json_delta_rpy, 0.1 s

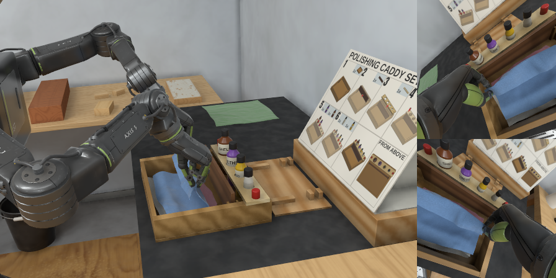R 507 -226 104, -14 5 -99, 99 0 -14, 0, tips 16 51 121, 15 65 124, 7 45 63, -10 43 56, -22 42 51. L 506 -12 101, -13 -6 -99, -99 -2 13, 0, tips 18 -40 123, 21 -54 125, 7 -45 63, -11 -43 56, -22 -42 51. Base. Camera 386 -1121 591, 17 91 -39, 98 -20 -5

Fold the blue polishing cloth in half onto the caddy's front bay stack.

{"right": {"position": {"x": 5.8, "y": 0.4, "z": 2.4}, "rotation": {"roll": 0.1, "pitch": -1.4, "yaw": -0.3}}, "left": {"position": {"x": 5.7, "y": 0.4, "z": 2.0}, "rotation": {"roll": -0.2, "pitch": -1.2, "yaw": -0.2}}}
